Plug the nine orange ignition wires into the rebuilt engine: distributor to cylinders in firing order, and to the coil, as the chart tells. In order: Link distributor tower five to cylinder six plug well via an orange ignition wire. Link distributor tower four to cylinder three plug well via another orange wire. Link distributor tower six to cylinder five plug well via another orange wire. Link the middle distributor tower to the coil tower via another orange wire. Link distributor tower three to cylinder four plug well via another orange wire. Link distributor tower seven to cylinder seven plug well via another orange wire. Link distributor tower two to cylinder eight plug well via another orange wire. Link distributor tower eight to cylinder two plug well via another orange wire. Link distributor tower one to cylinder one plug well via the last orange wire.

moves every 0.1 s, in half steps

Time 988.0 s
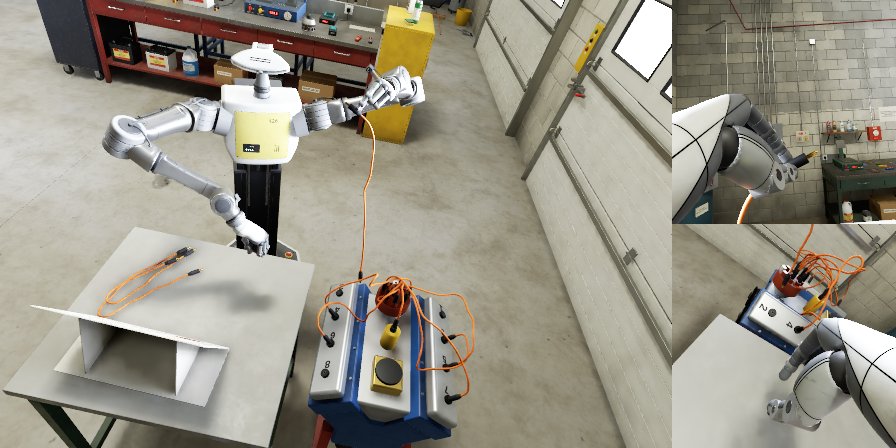C542 R462764494500600500597500476015t515528634i516573636m507547580r489543571e359676517 L530628517437550440488569571000t517459633i518439634m507452568r489454561e592659638

Lt498472487
L494498502t498472487
R493498498500498500500 L490498503t498472487
R486496493 L482498503t498472487
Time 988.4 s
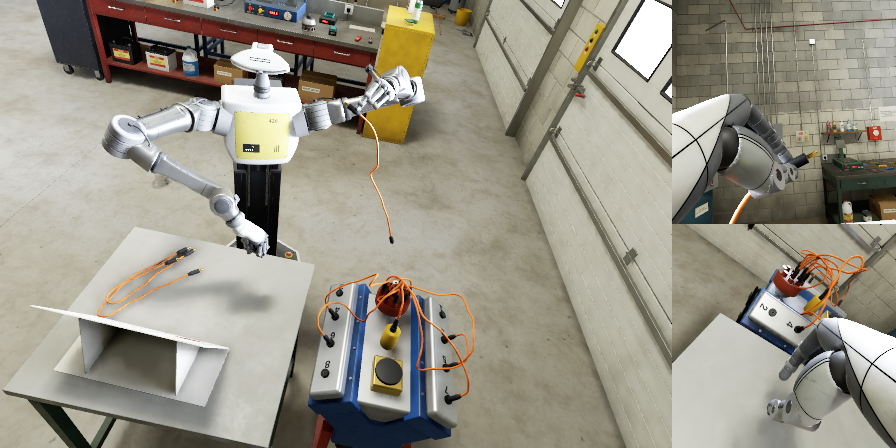C542 R461764493500600500597500477015t515528634i516573636m507547580r489543571e359676517 L529628517437550440488569571000t517459633i518439634m507452568r489454561e592659638

R474496486500494500500 L469498500t498472487
R461496479500490500500 L454498499t498472487
R448494468501488502500 L437500498t498472487
R436492461502486501500 L424500495t498472487
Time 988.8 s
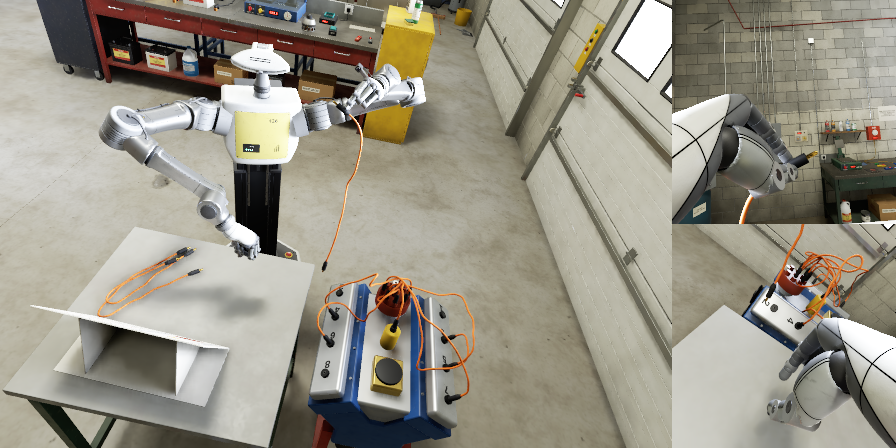C542 R453763487499600500599501483015t515528634i516573636m507547580r489543571e357670519 L520628516438551440488569571000t517459633i518439634m507452568r489454561e592658633

R428490453502482501500 L414500495t498472487
R421490452502480501500 L407502493t498472487
R417490451502478501500 L401500495t498472487e483482428
R417490449502478501500 L401500495498500501500t498472487
